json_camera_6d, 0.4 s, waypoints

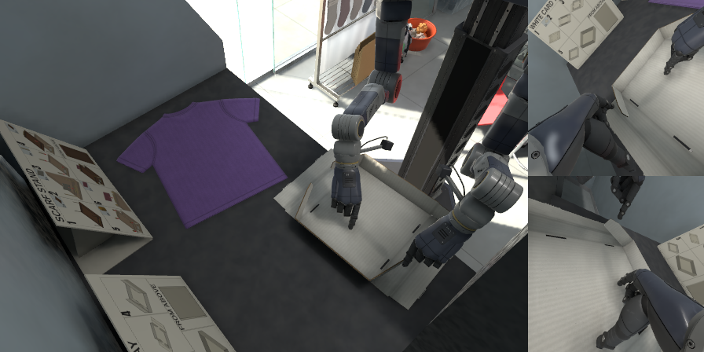R 235 90 1106, 4 59 81, -1 81 -59, 70, tips 15 -13 122, 15 101 125, 6 44 75, -10 40 66, -21 39 59. L 381 177 937, 19 50 84, 86 -49 10, 71, tips 15 12 123, 15 -104 124, 6 -44 74, -10 -40 66, -21 -39 59. Base. Camera 1738, -4 -58 -82
{"right": {"position": [0.235, 0.090, 1.106], "rotation": [0.999, -0.016, -0.036, -0.009, 0.808, -0.590], "gripper": 0.070, "thumb": [0.015, -0.013, 0.122], "index": [0.015, 0.101, 0.125], "middle": [0.006, 0.044, 0.075], "ring": [-0.010, 0.040, 0.066], "little": [-0.021, 0.039, 0.059]}, "left": {"position": [0.381, 0.177, 0.937], "rotation": [-0.467, -0.711, 0.526, 0.864, -0.494, 0.099], "gripper": 0.071, "thumb": [0.015, 0.012, 0.123], "index": [0.015, -0.104, 0.124], "middle": [0.006, -0.044, 0.074], "ring": [-0.010, -0.040, 0.066], "little": [-0.021, -0.039, 0.059]}, "base": [0.000, 0.000, 0.000]}

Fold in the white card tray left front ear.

{"right": {"position": [0.236, 0.094, 1.117], "rotation": [0.999, -0.017, -0.035, -0.006, 0.814, -0.581], "gripper": 0.056, "thumb": [0.014, -0.008, 0.123], "index": [0.016, 0.092, 0.127], "middle": [0.006, 0.044, 0.075], "ring": [-0.010, 0.040, 0.066], "little": [-0.021, 0.039, 0.059]}, "left": {"position": [0.404, 0.158, 0.939], "rotation": [-0.591, -0.639, 0.492, 0.806, -0.490, 0.332], "gripper": 0.071, "thumb": [0.015, 0.012, 0.123], "index": [0.015, -0.106, 0.124], "middle": [0.006, -0.044, 0.074], "ring": [-0.010, -0.040, 0.067], "little": [-0.021, -0.039, 0.060]}, "base": [0.000, 0.000, 0.000]}
